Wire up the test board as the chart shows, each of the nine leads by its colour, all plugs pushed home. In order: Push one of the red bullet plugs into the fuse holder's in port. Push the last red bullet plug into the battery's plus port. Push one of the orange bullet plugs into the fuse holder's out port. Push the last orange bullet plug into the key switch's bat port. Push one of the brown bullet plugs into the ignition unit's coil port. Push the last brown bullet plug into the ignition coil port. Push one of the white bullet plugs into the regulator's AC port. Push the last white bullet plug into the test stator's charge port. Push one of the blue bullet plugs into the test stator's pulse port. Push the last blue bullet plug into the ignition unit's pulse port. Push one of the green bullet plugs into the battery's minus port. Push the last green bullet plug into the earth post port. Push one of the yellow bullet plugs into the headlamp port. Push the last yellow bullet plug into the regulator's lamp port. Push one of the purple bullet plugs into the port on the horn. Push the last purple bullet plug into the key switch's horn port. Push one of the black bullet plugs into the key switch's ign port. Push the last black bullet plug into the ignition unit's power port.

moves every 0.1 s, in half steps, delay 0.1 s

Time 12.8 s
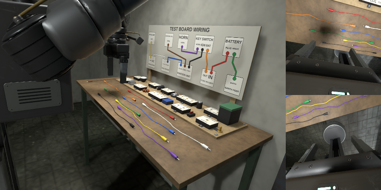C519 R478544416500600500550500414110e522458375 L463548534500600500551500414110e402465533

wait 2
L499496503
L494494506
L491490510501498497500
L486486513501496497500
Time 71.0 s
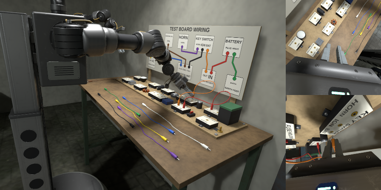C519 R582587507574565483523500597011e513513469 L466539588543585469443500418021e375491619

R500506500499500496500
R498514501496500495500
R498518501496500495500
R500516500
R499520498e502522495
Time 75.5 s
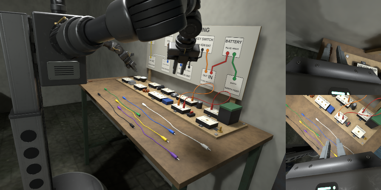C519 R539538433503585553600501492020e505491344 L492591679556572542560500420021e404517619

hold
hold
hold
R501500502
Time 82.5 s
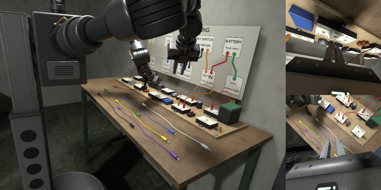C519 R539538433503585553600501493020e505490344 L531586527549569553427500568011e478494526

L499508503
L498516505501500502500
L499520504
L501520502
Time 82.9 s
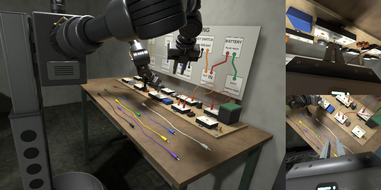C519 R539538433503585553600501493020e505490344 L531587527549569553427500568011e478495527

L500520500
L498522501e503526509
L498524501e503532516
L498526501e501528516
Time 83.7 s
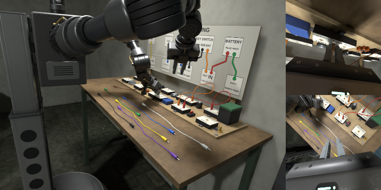C519 R539538433503585553600501493020e505490344 L531593527550568554427500568011e479503528

L499506503
hold
hold
L499506503498500501510
L499506503498500501509
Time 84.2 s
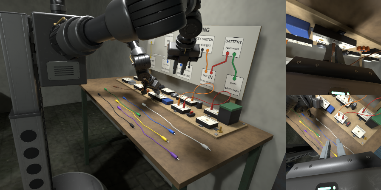C519 R539538433503585553600501493020e505490344 L531593527550569553427500568011e479502528

hold
hold
L497496499
L485478486
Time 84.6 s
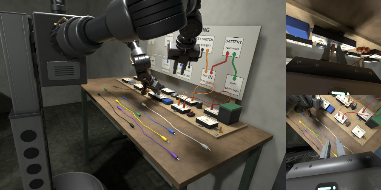C519 R539538433503585553600501493020e505490344 L531593528550569553427500568020e479503529

L474454473
L469426466e488430479
L471406470e480402465
L475394477e471392472
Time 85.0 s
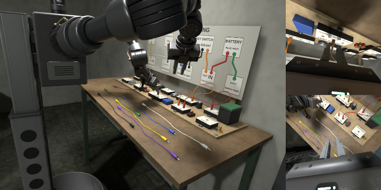C519 R539538433503585553600501493020e505490344 L528587524550569552427500569020e478495526

L481392481e468402488
L487406486
L490426491
L494458496
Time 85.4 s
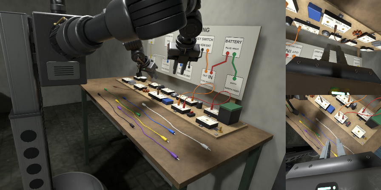C519 R539538433503585553600501493020e505490344 L523565519550569553427500569020e472475523

hold
hold
hold
B500500503
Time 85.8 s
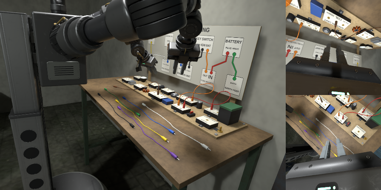C519 R539538433503585553600501493020e505490344 L522558518549569553427500568020e470471523

B500500514
B500500529
R500500506 L499500504 B500500543
B500500554
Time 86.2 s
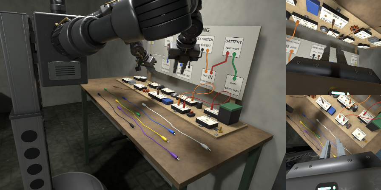C519 R540538439501585553600501497020e510490349 L519558523547569555424500565020e467471526

R500500506 L498500507 B500500563
B500500569
B500500571
R498498501 B500500570
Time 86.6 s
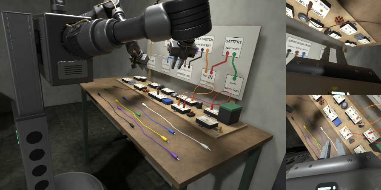C519 R542539463492585553599501513020e529490372 L508558542538569562415500552020e454471538

B500500567
B500500560
B500500549
B500500536
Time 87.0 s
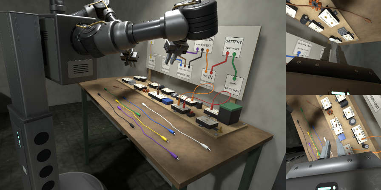C519 R537538496480585549594501535020e544489401 L486558566523569568405500532020e437471548

R501500496 L501500496 B500500522
hold
R502500495 L503498497
R501500496
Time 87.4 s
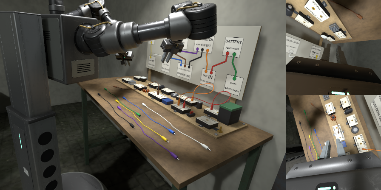C519 R534538507477585548591501542020e548490412 L478558572518569570403500525020e431471551

hold
hold
R476508523500498500500 L472494512495494498500e483474506
R452520546501496502500 L446488523489488493500e462446513
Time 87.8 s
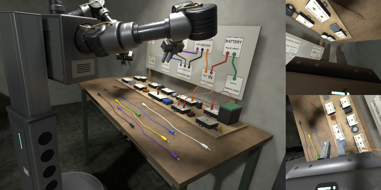C519 R534538506477585548591501542020e548490411 L479558572518569570403500525020e431471551

R427530571503490501500 L427482533478474484500e436436541
R413534587505484502500 L417482537464462476500e415448578
R405538594506480504500 L414482540459456474500
R404538596506478506500 L414482540457454472500
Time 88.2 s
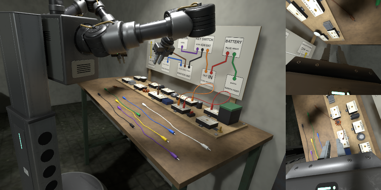C519 R521544519473584548588502548020e550488424 L465554577515577562401513507020e419460559

R405540594506478506500 L417482537457452472500
R405538592508478504500e495510620 L419480534457452472500
R405538592508478504500e488514620 L417480535457454472500
R406538591508478506500e478520622 L417480535459454472500
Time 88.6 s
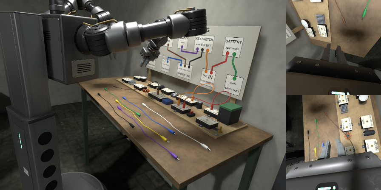C519 R501552538462581545579503561020e550489449 L448551584514590541410529468020e392457580

R405538594508478506500 L416482537459454472500
R407538593508478504500 L417482537457454474500
R409538592508478504500 L419482534457456474500
R408540590506480506500e449536610 L419480534459454474500
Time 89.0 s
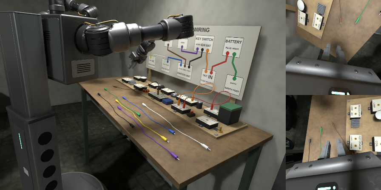C519 R481561557452577542568502573020e544494474 L430547592524595519434530431020e357462594

R410548588506480506500e441542607 L417482537459454472500
R416558583508480504500e438550597 L417482537459456472500
R431578570508482504500e439562582 L417482537459456474500
R450590553505488502500 L419482534464460476500
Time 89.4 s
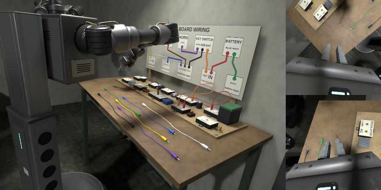C519 R464569573444574538558502582020e532503496 L415543598538592503462519409020e323475595

R472582531503494501500 L429484528475472483500
R486564515 L443486524487484492500
R496542506502500499500 L468490513493492498500
R502526499 L491496503498498501500
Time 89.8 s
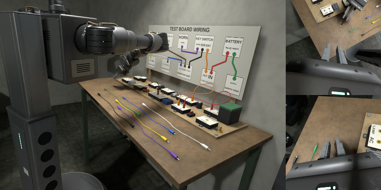C519 R454587583440572535551501586020e524515506 L397539606553585494489501401020e302488589

R504516499
R502508499
R500502500
hold
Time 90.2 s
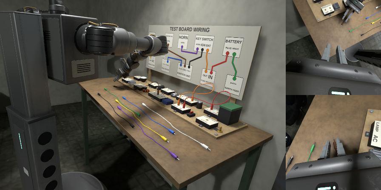C519 R454591583440572535551500586020e523518506 L396539606553585494490500401020e301488588

hold
L502500499
R500502500
R499520498
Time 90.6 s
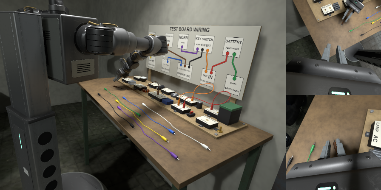C519 R454591583440572535551500586020e523518506 L396539606553585494489500401020e301488588

R497536497501500502500
R497542499
R500538500
R500528500
